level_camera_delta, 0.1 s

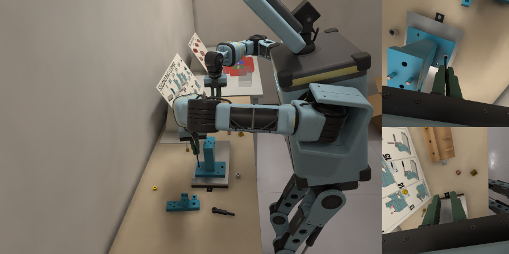R 66 630 1309, 0 100 0, 99 0 -15, 21. L -54 711 974, 5 100 1, -100 5 6, 5. Base. Camera 851, -6 52 86, 99 11 0

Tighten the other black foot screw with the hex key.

R500500500 L500500500497448500496 B500500500
